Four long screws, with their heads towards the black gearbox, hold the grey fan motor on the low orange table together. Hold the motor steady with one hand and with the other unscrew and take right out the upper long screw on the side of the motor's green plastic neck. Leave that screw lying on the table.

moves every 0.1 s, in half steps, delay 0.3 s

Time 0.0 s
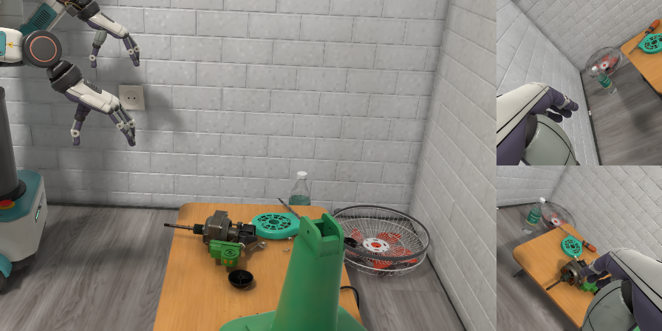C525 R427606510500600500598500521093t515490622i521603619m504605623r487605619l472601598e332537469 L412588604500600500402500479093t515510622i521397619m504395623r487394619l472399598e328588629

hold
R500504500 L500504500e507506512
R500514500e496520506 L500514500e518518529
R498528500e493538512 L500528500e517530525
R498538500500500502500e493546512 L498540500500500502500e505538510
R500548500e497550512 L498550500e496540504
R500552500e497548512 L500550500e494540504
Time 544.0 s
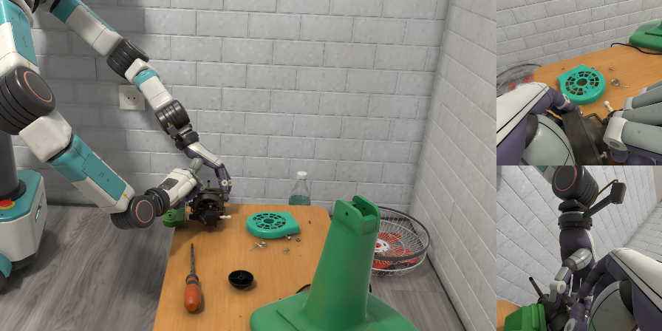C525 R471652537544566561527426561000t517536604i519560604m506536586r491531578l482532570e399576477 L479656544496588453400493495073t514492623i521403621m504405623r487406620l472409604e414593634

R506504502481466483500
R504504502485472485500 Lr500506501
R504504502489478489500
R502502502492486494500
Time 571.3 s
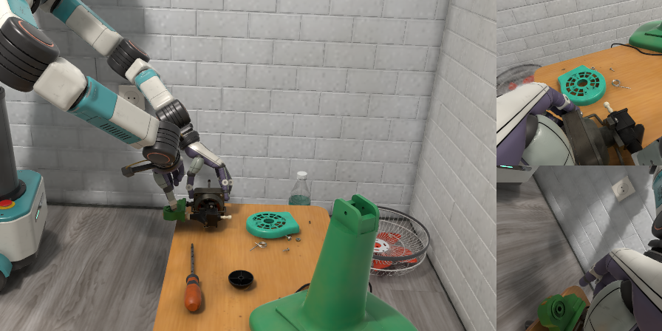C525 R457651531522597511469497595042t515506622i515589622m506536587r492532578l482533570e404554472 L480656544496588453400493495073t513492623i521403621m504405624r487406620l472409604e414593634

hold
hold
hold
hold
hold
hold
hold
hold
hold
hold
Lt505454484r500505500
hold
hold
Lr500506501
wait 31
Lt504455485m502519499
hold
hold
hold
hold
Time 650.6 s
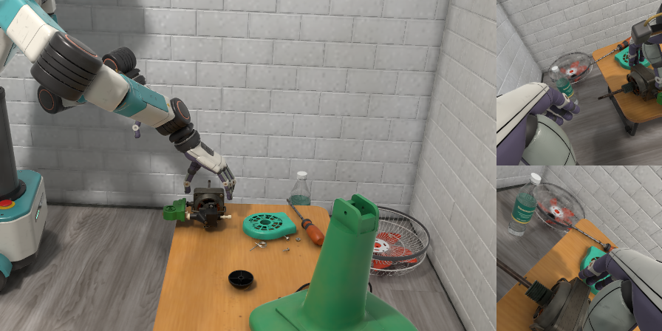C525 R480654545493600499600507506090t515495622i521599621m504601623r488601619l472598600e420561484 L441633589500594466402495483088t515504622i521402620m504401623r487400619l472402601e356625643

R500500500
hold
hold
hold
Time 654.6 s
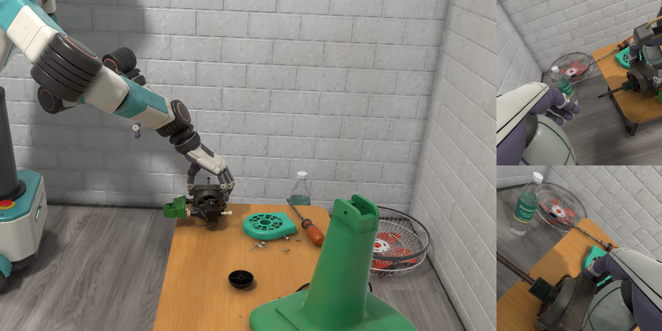C525 R480653544492600499599508509073t515506623i521595621m504593623r487590619l472590604e419561483 L441633589500594466402495483088t515504622i521402620m504401623r487400619l472402601e356625643

R503492474500470500500e496478492
R505490476500472500500
R505490476500472502500
R505490476502472500500
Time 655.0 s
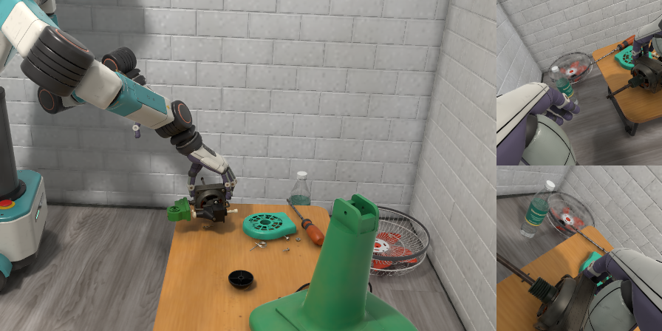C525 R481652539493600498596507526073t515506623i521595622m504593623r487590619l472590604e417557480 L441633588500594466402494483088t515504622i521402620m504401623r487400619l472402601e356625643

R503490474502472500500
R503492474500470500500
R505490476498470500500
R505490476498472500500
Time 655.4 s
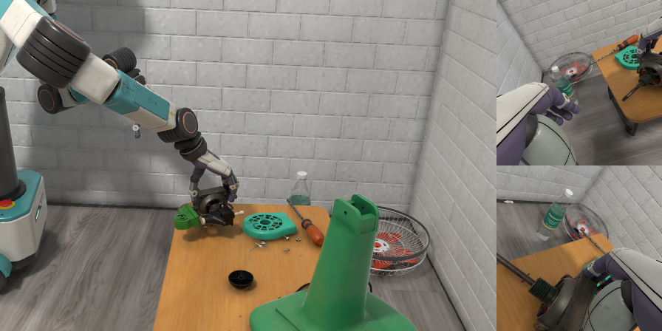C525 R483652533493600497587507549073t514506623i522595621m504593623r487590619l472590604e416552479 L441633589500594467402494483088t515504622i521402620m504401623r487400619l472402601e356625643

R503490474500472500500
R503490474500470500500
R503490476500470500500
R505490478500472500500
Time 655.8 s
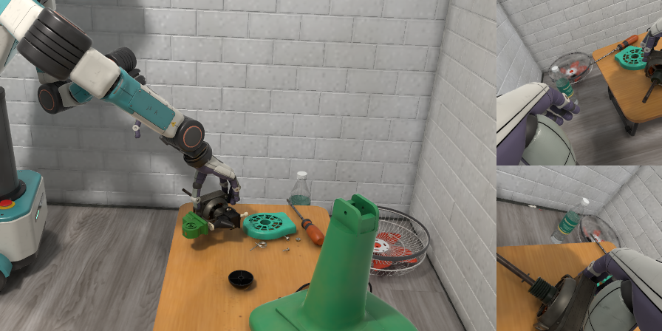C525 R484651527494600495574508567073t514506623i522595621m504593623r487590619l472590604e417550479 L441633589500594466402494483088t515504622i521402620m504401623r487400619l472402601e356625643

R503490476500472500500
R503490476500470498500
R503490476500470498500
R505490476500470500500
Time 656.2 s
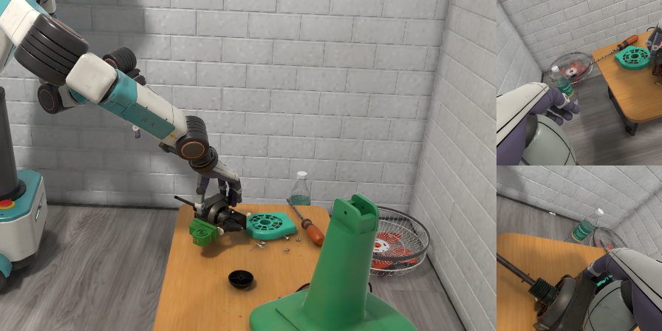C525 R485651522495600494560508579073t514506623i522595622m504593623r487590619l472590604e415553478 L441633589500594466402494483088t515504622i521402620m504401623r487400619l472402601e356625643

R505490474500472500500
R503490476500474500500
R501494480500478500500
R503498486500482500500
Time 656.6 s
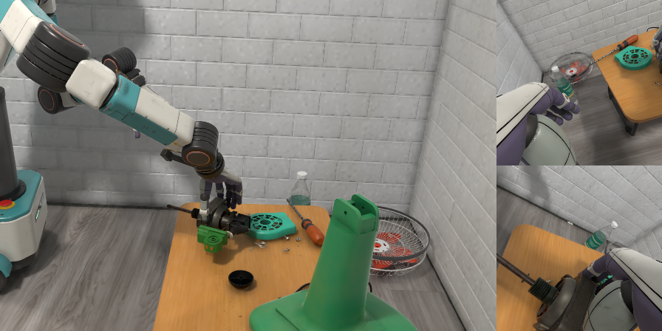C525 R486651517497600493540507591073t514506623i522595622m504593623r487590619l472590604e416556479 L441633588500594467402494483088t515504622i521402620m504401623r487400619l472402601e356625643

R503502490
R500506498
R498506500498500500500
R500502500
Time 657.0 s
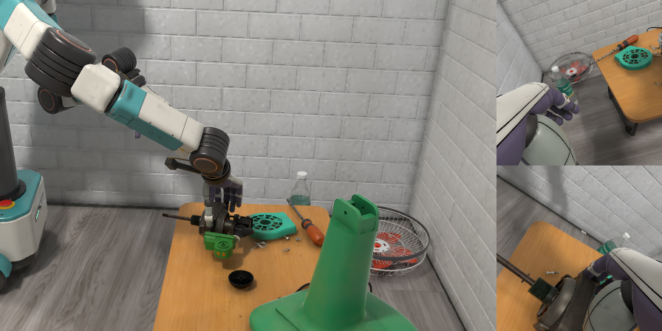C525 R486652512498600493524507597073t514506623i522595622m504593623r487590619l472590604e418559482 L441633588500594467402494483088t515504622i521402620m504401623r487400619l472402601e356625643

R500500500
R500498500
R500494502
hold
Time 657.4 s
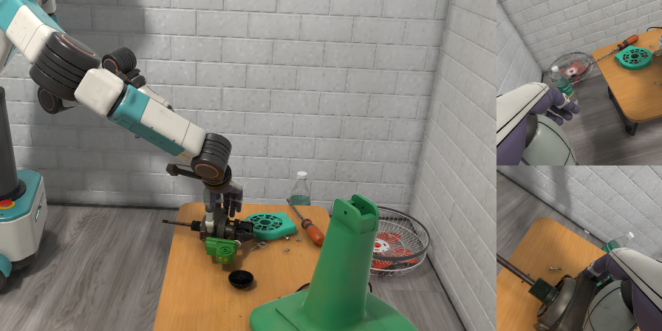C525 R487655512498600493523507597073t514506623i522595622m504593623r487590619l472590604e419561483 L441633589500594467402494483088t515504622i521402620m504401623r487400619l472402601e356625643

Rt505548486i498477502m500482499
hold
hold
hold
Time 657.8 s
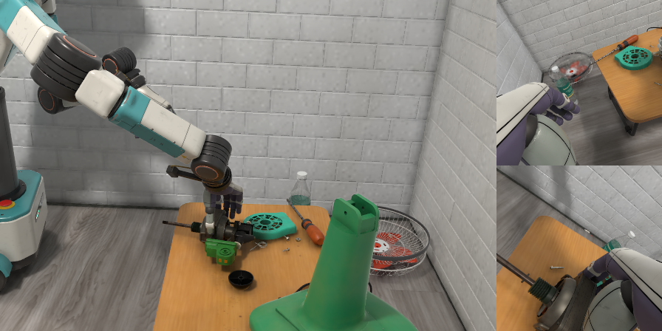C525 R487656512498600493523508597073t514506623i521595622m504593623r487590619l472590604e419561483 L441633589500594466402494483088t515504622i521402620m504401623r487400619l472402601e356625643

hold
hold
hold
hold
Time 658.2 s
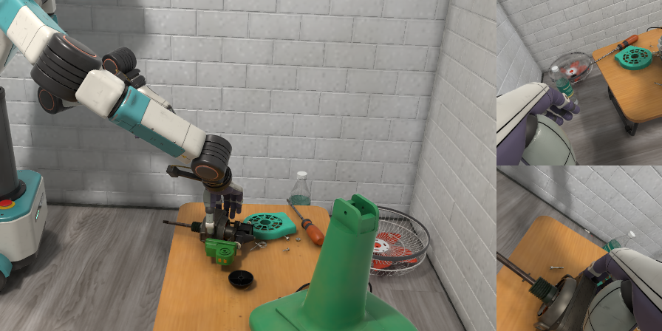C525 R487656512498600493523508597074t515506623i520596621m504593623r487590619l472590604e419561483 L441633589500594466402494483088t515504622i521402620m504401623r487400619l472402601e356625643

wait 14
R500490500
R500486498t503547486i500476502
R498482498
R498476498
R494480492
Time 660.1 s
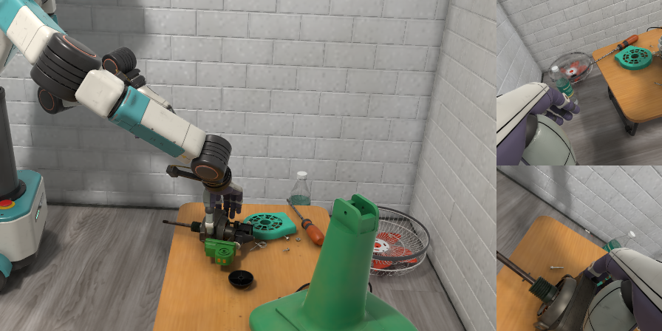C525 R486656512498600492523508597074t515506623i520596621m504593623r487590619l472590604e419561483 L441633588500594467402494483088t515504622i521402620m504401623r487400619l472402601e356625643

R489486483
R487490481
R491492483
R495496490
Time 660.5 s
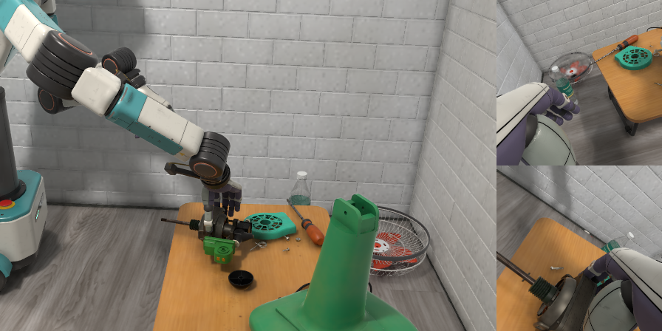C525 R486654510498600493523508597073t515506623i521595621m504593623r487590619l472590604e418560482 L441633589500594466402494483088t515504622i521402620m504401623r487400619l472402601e356625643

R496500496
R500498500
R500498500
hold
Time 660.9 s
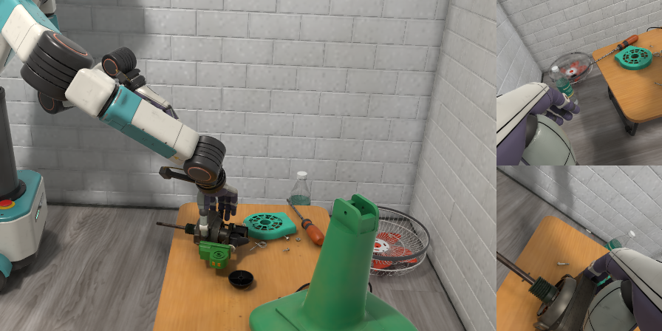C525 R484655507498600493523507597073t515506623i521595621m504593623r487590619l472590604e416560481 L441633588500594467402494483088t515504622i521402620m504401623r487400619l472402601e356625643

hold
R500494500
hold
hold
hold
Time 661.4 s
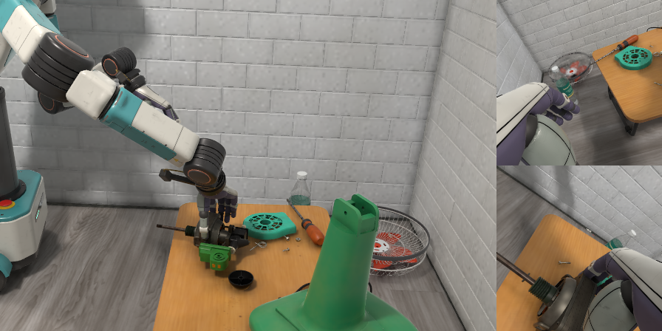C525 R484656507498600493523508597073t514506623i521595621m504593623r487590619l472590604e416561481 L441633589500594466402494483088t515504622i521402620m504401623r487400619l472402601e356625643

R498500500t502539491i500482502m501485499
Rt500516499i500493501m500494500
Rt500499500i499500500m499500500
R498498498502498500500i499500500m499500500r500501500l500501500
R500498498t500499500m500501500r500502500
Ri500499500l500502499
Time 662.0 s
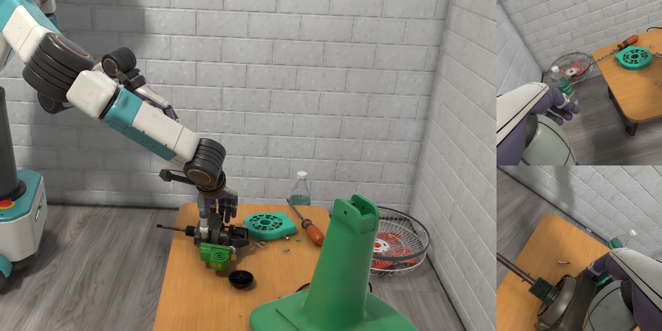C525 R484656508498600492523508597074t514506623i521596621m504594623r487590619l472590604e417561481 L441633589500594466402495483088t515504622i521402620m504401623r487400619l472402601e356625643

Rt500498500i501500500m500502500r500503500l500502499
Rt500494499i501502499m500506500r500507500l500505498
Rt501491499i501504499m500509500r500508500l500507497
R498498500i500504499m500505500
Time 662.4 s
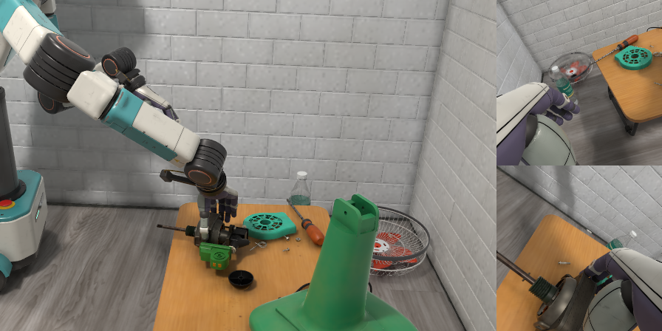C525 R484656508498600493522507597079t514503623i521599620m504596623r487592619l472592603e417561482 L441633589500594466402494483088t515504622i521402620m504401623r487400619l472402601e356625643

Ri500503499m500501500l500503499
Ri500501500m500498500
Rt501495500m500497500
hold
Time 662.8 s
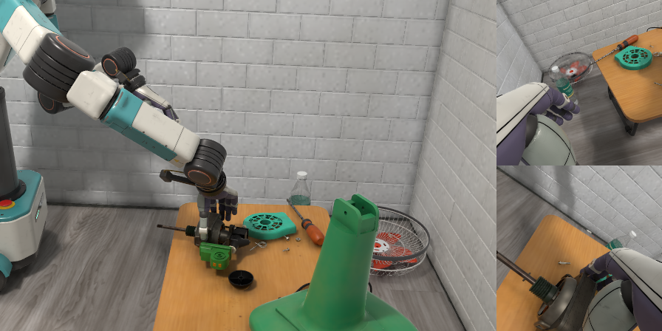C525 R484656508498600493522507597091t514498622i521604619m504603623r487600619l472598600e417561481 L441633589500594466402494483088t515504622i521402620m504401623r487400619l472402601e356625643

Rt501494499
R498490498e500488496
R498478498t501493499i500499501
R500462502t500499500i500498501
R500454502500502500500t500502500i500497501
R500456506502512498500
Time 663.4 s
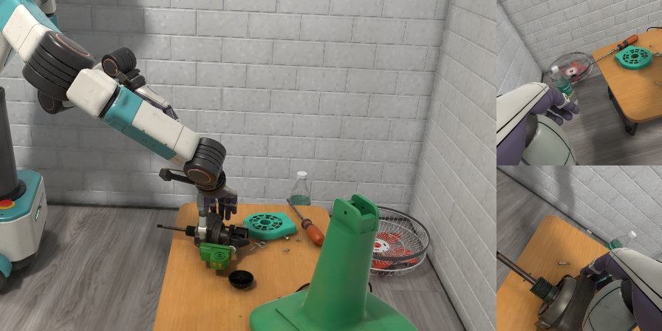C525 R484655507498600493523507597093t515493622i521604619m504600623r487601619l472598600e417560481 L441633589500594466402494483088t515504622i521402620m504401623r487400619l472402601e356626643

R498466508502522498500i500498501
R497476510504528498500i500498501
R497480512506532498500
R497480512506534498500
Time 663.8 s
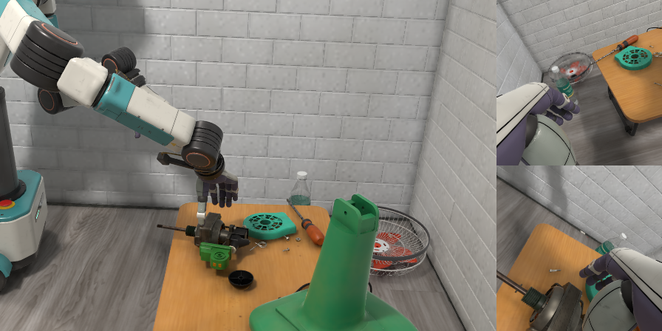C525 R483645508499600494531506595091t515495622i521601620m504600623r487601619l472598600e412554476 L441633589500594466402495483088t515504622i521402620m504401623r487400619l472402601e356626643

R497482512504534496500
R497486510504528496500
R498488508504520498500
R498494504502510500500
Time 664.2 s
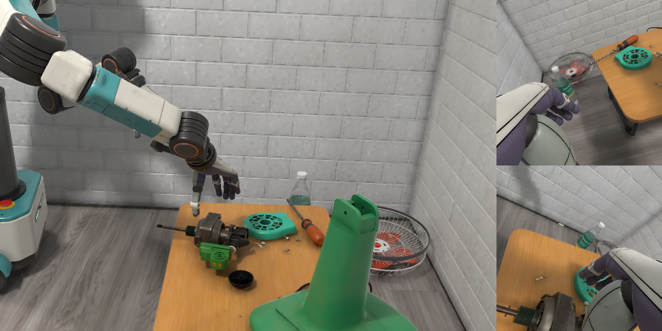C525 R483642511499600498551502586090t515495622i521599620m504600623r487601619l472598600e408552473 L441633589500594466402494483088t515504622i521402620m504401623r487400619l472402601e356626643

hold
hold
hold
hold
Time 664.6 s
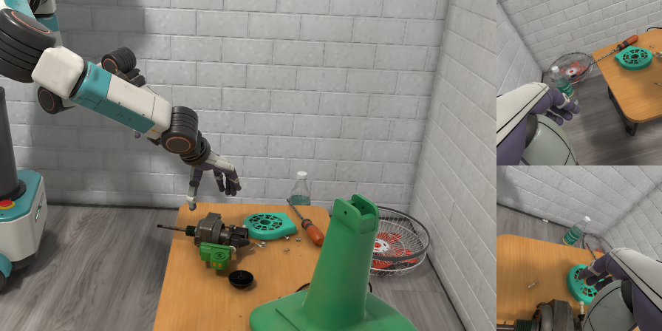C525 R483640512500600500562500579090t515495622i521599620m504600623r487601619l472598600e404550471 L441633589500594466402494483088t515504622i521402620m504401623r487400619l472402601e356626643

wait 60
Ri499501500m500495500r500499500
Rt500498500i497502499m500475497r500483501l501494503
Rt500497500i496503498m501455486r501454492l503471505
Rt500496500i496503498m502450474r503441473l507447493
Rt500497500i497502499m502464471r504452463l509444471
Rm502480477l507464467
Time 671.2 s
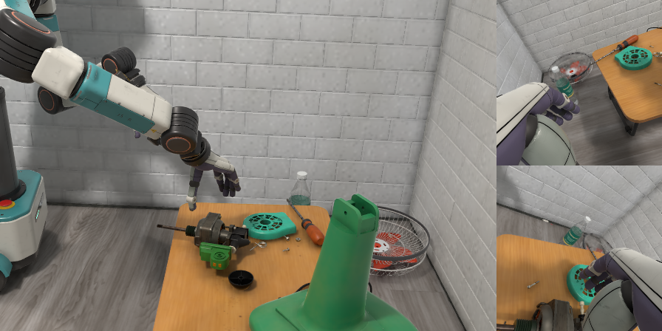C525 R483640512500600500562500579084t515494622i519600620m504585622r487590621l472595602e404550471 L441633589500594466402495483088t515504622i521402620m504401623r487400619l472402601e356626643

Ri499501500m501492488l504487480
Rm500496494l502497491
Rr500498494l501499495
Rt500502500i500499500
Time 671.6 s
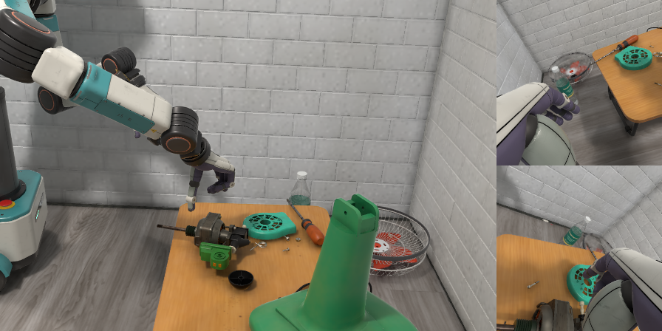C525 R483640512500600500562500579065t515490622i516603619m506539591r491533585l481534577e404550471 L441633589500594466402495483088t515504622i521402620m504401623r487400619l472402601e356626643

R500498502500498500500t500505500i500496501
R500500504500494500500t500508500i500494502
R500502508498488500500t500510500i500492502
R497504512498482500500t500510499i500491502
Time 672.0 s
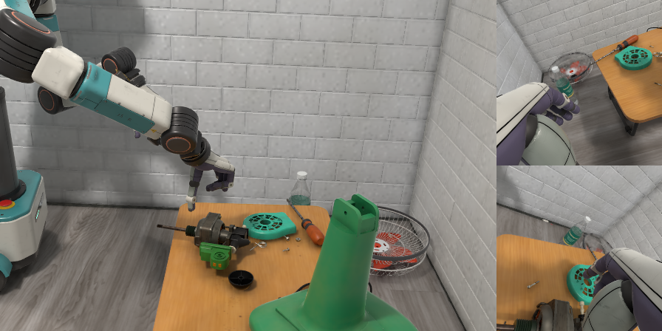C525 R483640512500600500561500579061t515493622i516602619m506536587r491531579l482532570e404550471 L441633589500594466402495483088t515504622i521402620m504401623r487400619l472402601e356626643

R497504516500478500500t500511493e516502509
R499504516500476498500t500511487i500492495e519502511
R499504516498474498500t500510487i499491490
R497506516498474500500t501509490i501490485
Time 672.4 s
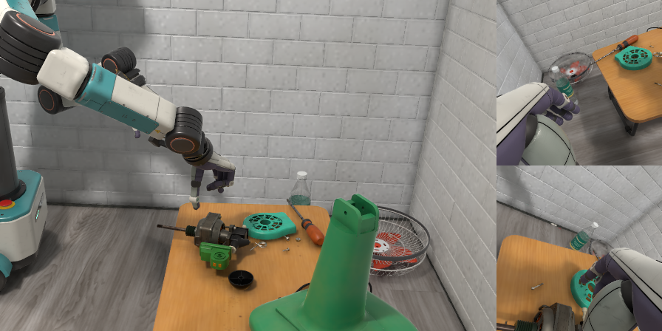C525 R482641514500600499553501585046t515503621i516593621m506536587r491531579l482532570e406551472 L441633589500594466402495483088t515504622i521402620m504401623r487400619l472402601e356626643

R499504516498476500500t501509494i501490488
R499504516498476500500t501510496i501490493
R497504516498474500500t501510498i501490498
R499506516498474500500t501511499i501491499
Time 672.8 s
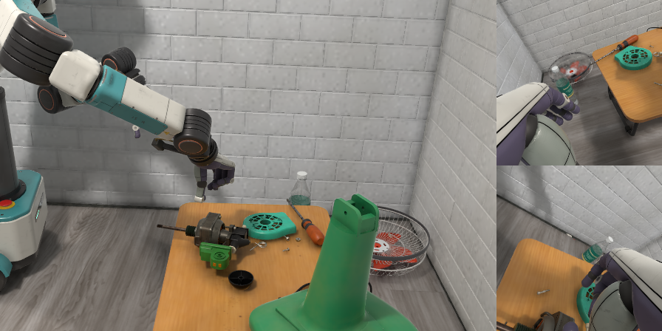C525 R482642518501600498535501594027t516517607i516581610m506536587r491531579l482532570e410552475 L441633589500594466402494483088t515504622i521402620m504401623r487400619l472402601e356625643

R499504516500476498500i501490499
R499504518500476498500i501495500
R499504516498474500500t500501500i501495499
R499504516498474500500t500498500
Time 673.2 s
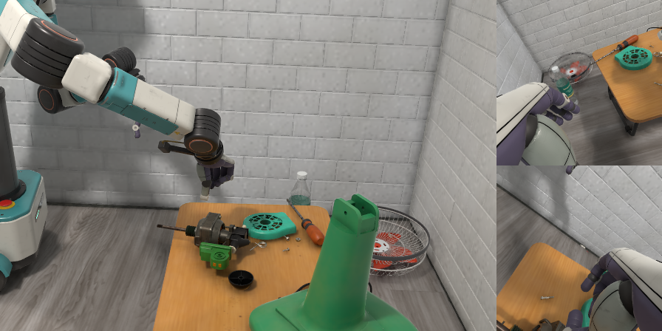C525 R482644521502600497516502599008t517529604i517569605m506536587r491531579l482532570e414554478 L441633589500594466402495483088t515504622i521402620m504401623r487400619l472402601e356625643

R497504516498476500500t500499500
R499506516498476500500t500499499i500497499r500500499
R499506516498474498500t500499500i499500500
R497504516498474498500t500501500i500499500e521500517
